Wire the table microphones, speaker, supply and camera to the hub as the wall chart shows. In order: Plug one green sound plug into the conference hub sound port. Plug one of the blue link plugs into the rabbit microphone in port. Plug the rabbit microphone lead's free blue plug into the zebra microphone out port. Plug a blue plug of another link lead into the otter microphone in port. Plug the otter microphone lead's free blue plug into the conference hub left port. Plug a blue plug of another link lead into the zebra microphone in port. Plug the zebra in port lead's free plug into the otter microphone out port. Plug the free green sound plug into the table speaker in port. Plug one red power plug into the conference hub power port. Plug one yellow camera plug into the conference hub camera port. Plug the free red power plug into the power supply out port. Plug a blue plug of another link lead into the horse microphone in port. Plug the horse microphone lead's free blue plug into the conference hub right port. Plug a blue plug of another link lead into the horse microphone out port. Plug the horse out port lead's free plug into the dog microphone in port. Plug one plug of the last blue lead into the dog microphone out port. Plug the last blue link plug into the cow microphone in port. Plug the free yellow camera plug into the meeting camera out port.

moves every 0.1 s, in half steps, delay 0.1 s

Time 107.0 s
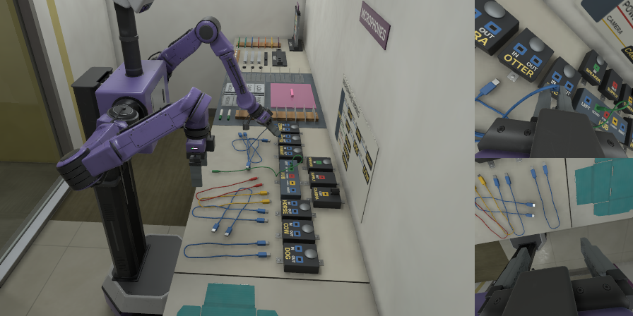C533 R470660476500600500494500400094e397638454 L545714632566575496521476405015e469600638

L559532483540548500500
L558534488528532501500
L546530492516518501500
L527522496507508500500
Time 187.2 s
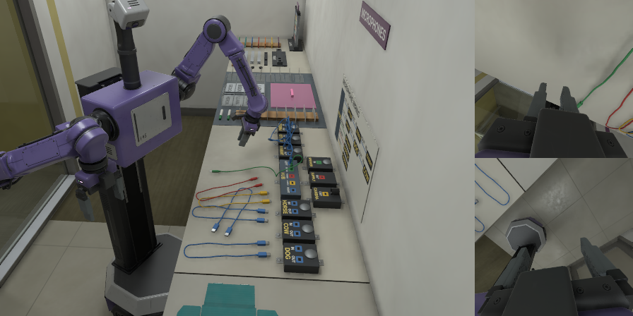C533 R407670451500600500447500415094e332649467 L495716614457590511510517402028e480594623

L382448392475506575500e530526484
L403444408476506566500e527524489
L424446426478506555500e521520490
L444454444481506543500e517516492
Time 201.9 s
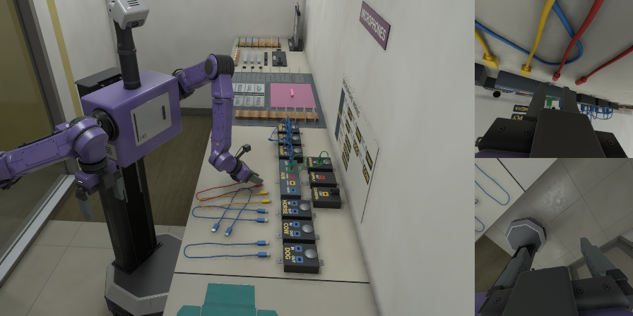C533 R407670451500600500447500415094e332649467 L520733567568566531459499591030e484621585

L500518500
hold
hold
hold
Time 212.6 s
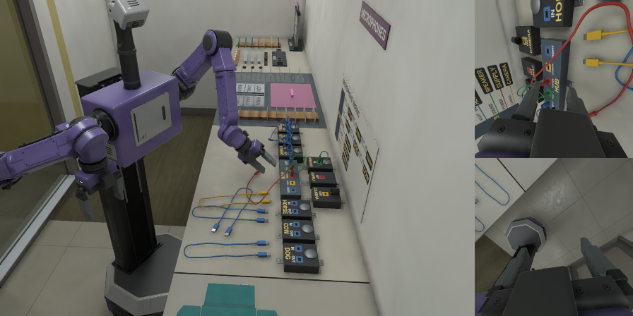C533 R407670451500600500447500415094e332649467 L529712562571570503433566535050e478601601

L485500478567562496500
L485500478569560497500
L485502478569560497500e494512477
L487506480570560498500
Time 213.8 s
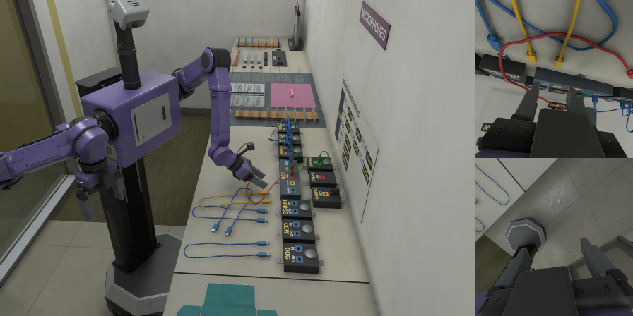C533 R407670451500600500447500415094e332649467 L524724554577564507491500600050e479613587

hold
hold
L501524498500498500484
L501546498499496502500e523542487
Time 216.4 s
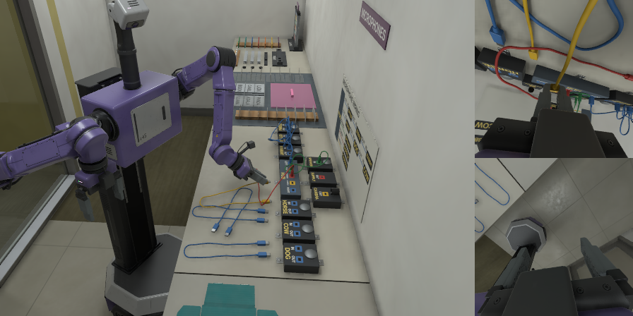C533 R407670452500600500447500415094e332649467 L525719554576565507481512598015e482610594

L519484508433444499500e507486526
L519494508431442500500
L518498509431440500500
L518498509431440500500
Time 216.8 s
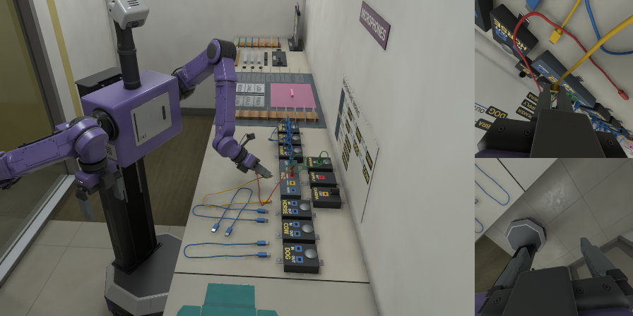C533 R407670451500600500447500415094e332649467 L528716555574567505453545576015e483608598

L519498510430440502500e513496523
L519498510431440503500e516496527
L519498510431440503500e517498528
L519498508431438503500e516500527
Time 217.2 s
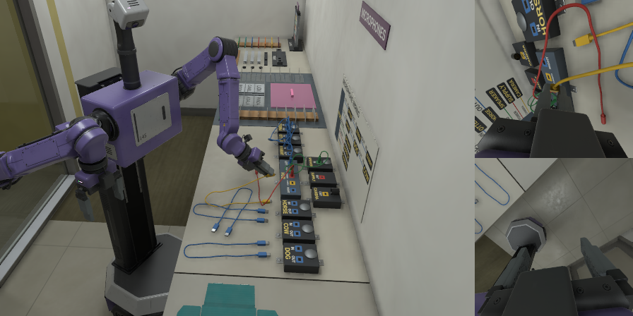C533 R407670451500600500447500415094e332649467 L531716557572570503433567533015e486607601

L519498508431438503500e516500527
L519498508433436504500e516500527
L519496510433436504500e515500529
L519498510435436505500e515502529
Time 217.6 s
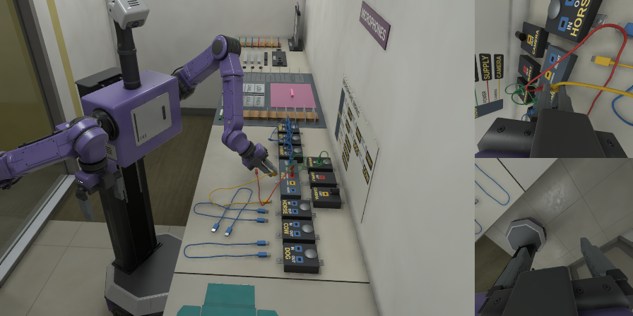C533 R407670451500600500447500415094e332649467 L534715558570572501430569481015e488607606

L518498509435436505500e515502529
L519498508435436505500e516504530
L519498508433434507500
L519498508435434508500
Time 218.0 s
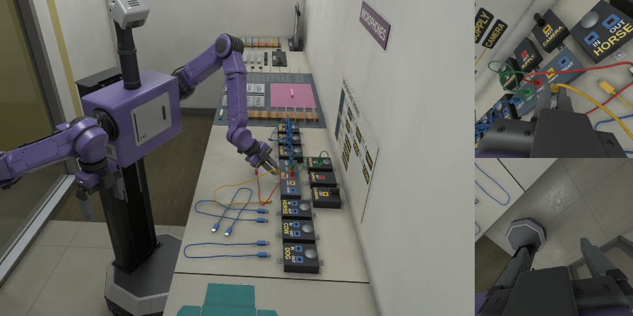C533 R407670451500600500447500415094e332649467 L537715560568574499444550434015e491608611

L523502508435434508500
L531506508438436507500
L548520507445442507500
L563532506455452506500e537542517
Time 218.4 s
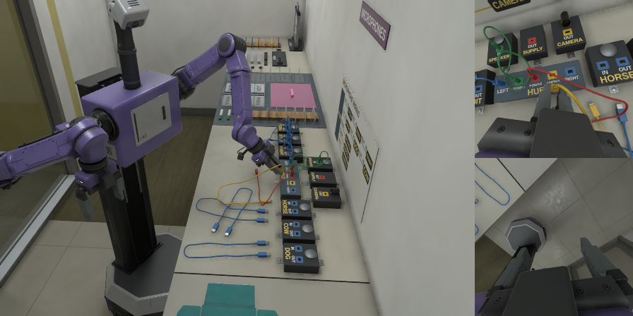C533 R407670451500600500447500415094e332649467 L541715561565576496474518405015e494609615

L561536502469466504500e534544510
L550532500482480502500
L530524498
L513518499
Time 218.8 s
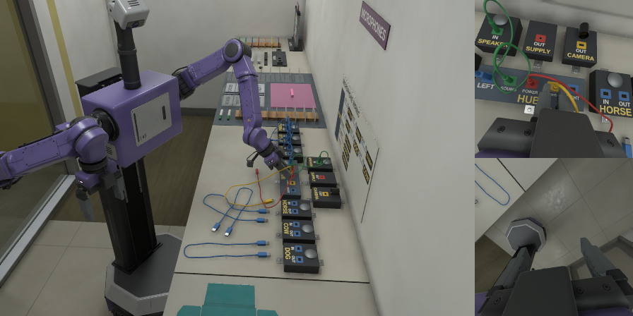C533 R407670452500600500447500415094e332649467 L551721561564577496492501400015e499616616

L503516499
L500516500
L500516500
L499518502
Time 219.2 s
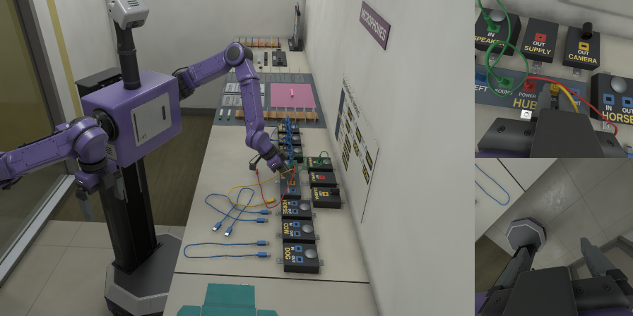C533 R407670451500600500447500415094e332649467 L552724561564577496493500400015e499618615

hold
hold
L500508500
hold
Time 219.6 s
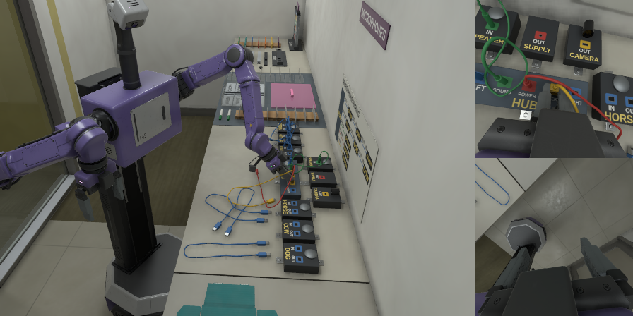C533 R407670452500600500447500415094e332649467 L552725561565576495493500400015e500618615

hold
L500514500499500502500
L498522499
L497530501
L496534499
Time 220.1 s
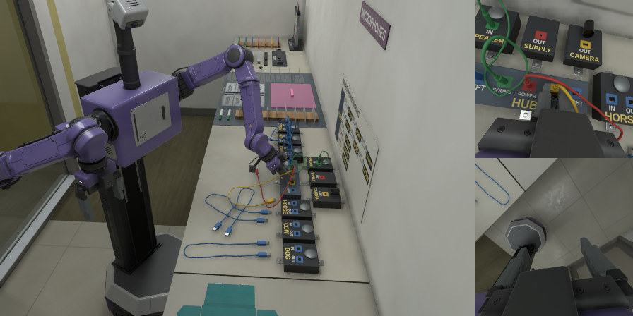C533 R407669452500600500447500415094e332649467 L552726561565575495493500400015e500619614

L496536499
L496534499
hold
hold
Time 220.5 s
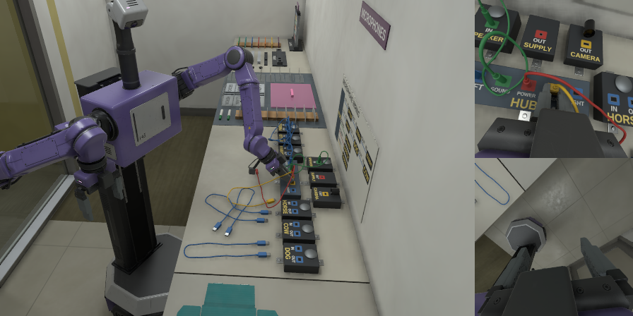C533 R407669452500600500447500415094e332649467 L552727561567574495494500400015e500620613

L497522501
L498512499
L500504500
L500498500
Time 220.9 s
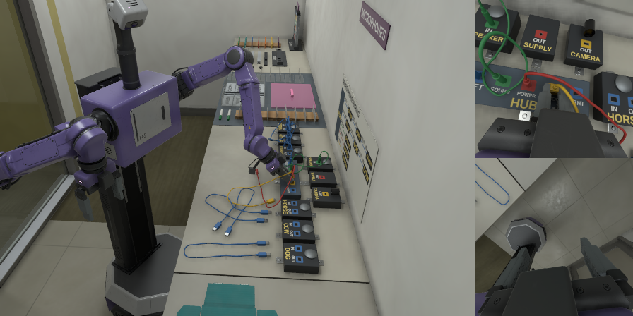C533 R407670452500600500447500415094e332649467 L552727561566575496493500400015e500620613

L501496498
hold
hold
hold
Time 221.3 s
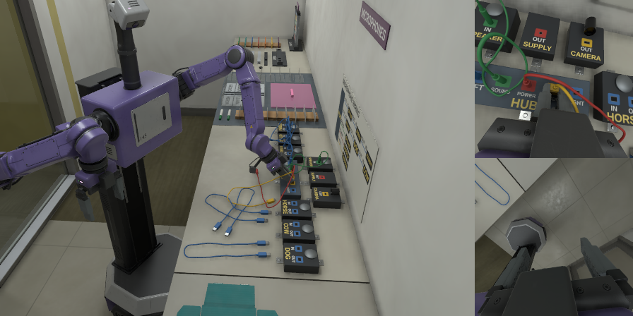C533 R407670452500600500447500415094e332649467 L552727561564577496493500400015e500619614

L500496500498500499513
hold
hold
hold
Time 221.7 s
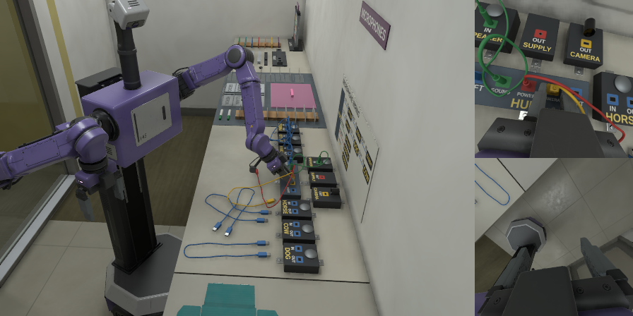C533 R407670451500600500447500415094e332649467 L552726561564577495493499400028e500619614

L498498499
L490490501
L478476500
L452454504502502501500e479460517
L430436509507504500500e467442521
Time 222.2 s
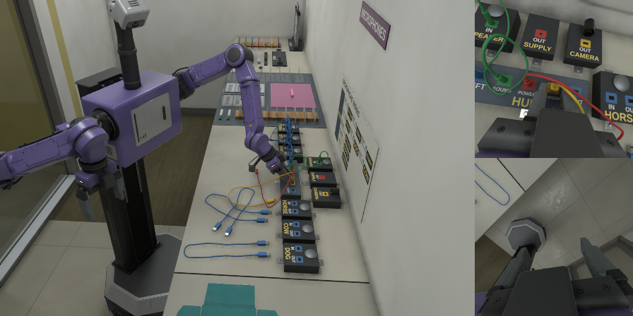C533 R407670451500600500447500415094e332649467 L550724561564577495493499400028e498616615

L418434516519510500500
L419446521532520502500
L436468528550530504500
L456486534564540508522e475478484
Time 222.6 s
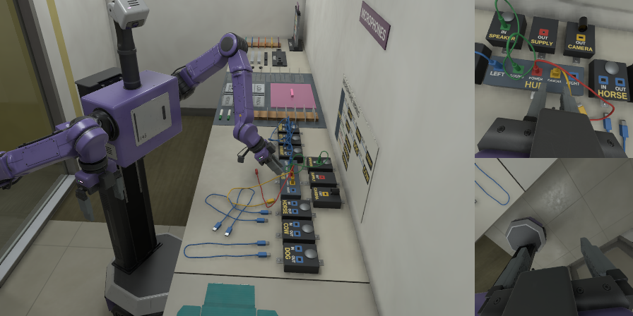C533 R407670452500600500447500415094e332649467 L537714564563577499486510402028e491606617

L471498536573544512500e486492481
L478502538577548514500e493500481
L478502538576548519500e498504482
L478500538575548520500e500506481
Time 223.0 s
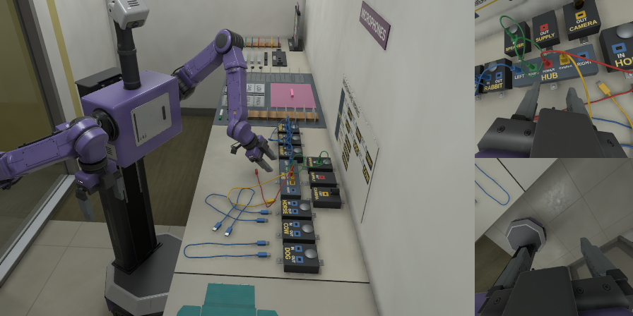C533 R407670451500600500447500415094e332649467 L532713570560578515461545420050e489605614

L479500536574548522500e502508482
L479500536573548527500e505510482
L479502536574548529500e507514483
L479500536572546533500
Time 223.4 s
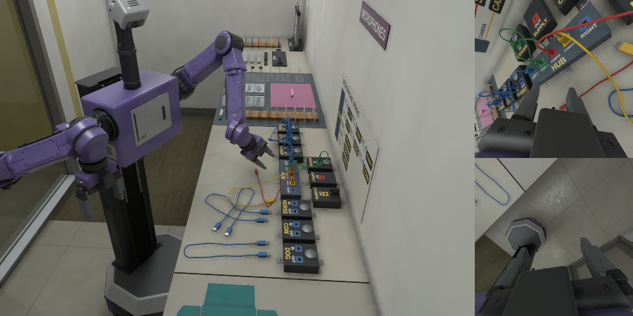C533 R407670451500600500447500415094e332649467 L528713576556576532436565459050e490607611

L479500536571546534500
L479498536569544538500
L479498536569544541500e510520485
L479498536568542542500e514524485
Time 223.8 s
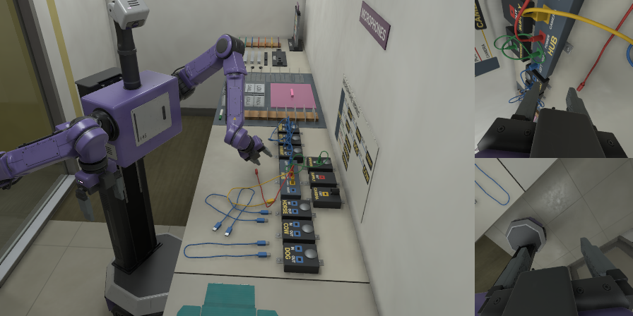C533 R407670451500600500447500415094e332649467 L525713582552571547418557504050e491609608

L479502536569540545500e515528484
L479508536566538548500
L481530533560534547500
L482550527550528540500
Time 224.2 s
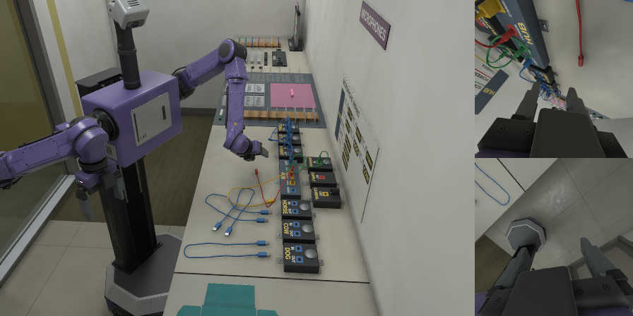C533 R407670452500600500447500415094e332649467 L521714588547563562412526541050e494614605

L487558520536520529500
L492552512521512519500e518550476
L496534507511506509500
hold
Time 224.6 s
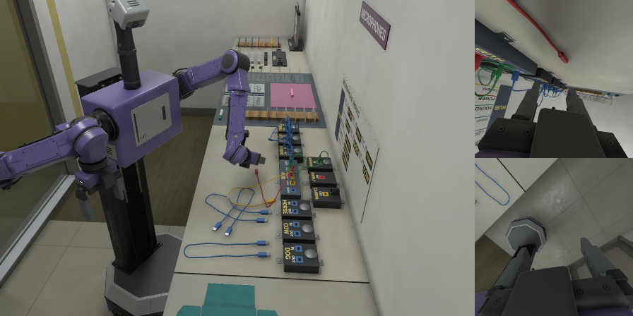C533 R407670451500600500447500415094e332649467 L519722591544557569415501553050e496622601

hold
hold
hold
L502486501500498500500
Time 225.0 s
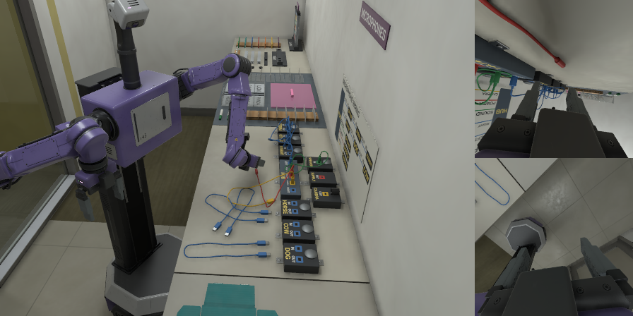C533 R407670451500600500447500415094e332649467 L519723591544557569416500554050e497623600

L502472501499494502500
L501454503496482502500
L498446503493466503500
L498458506492446502500e496482517
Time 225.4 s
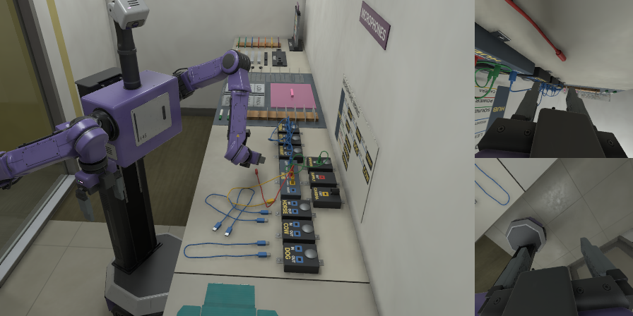C533 R407670451500600500447500415094e332649467 L519717591538558572411500546050e495619603

L498480506494432501500e505506503
L498514506499428502500
L498542503504434501500
L498552503504452501500
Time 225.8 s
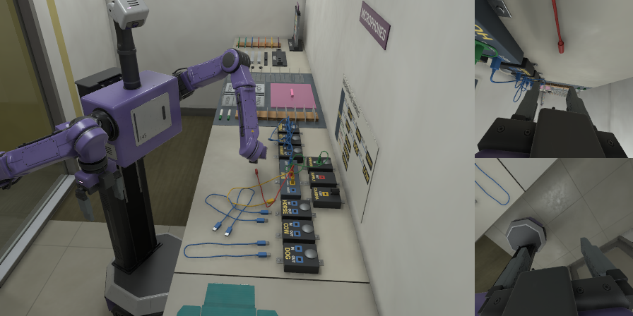C533 R407670452500600500447500415094e332649467 L519717592508560580400500509050e497622602

L499548502504470501500
L499530502
L499514502501494498500
hold
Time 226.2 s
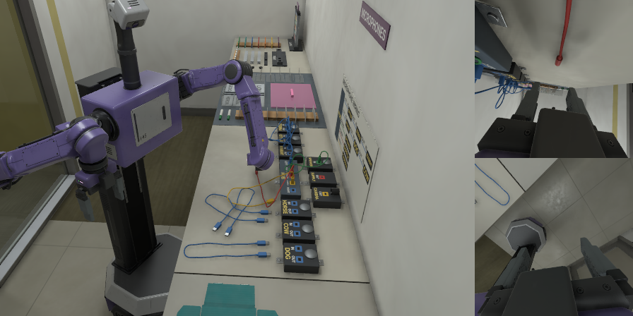C533 R407670451500600500447500415094e332649467 L518723593497558581400500496050e498628598

hold
hold
L500524500500500500480
L500548500
L500564500502500501500e513556487
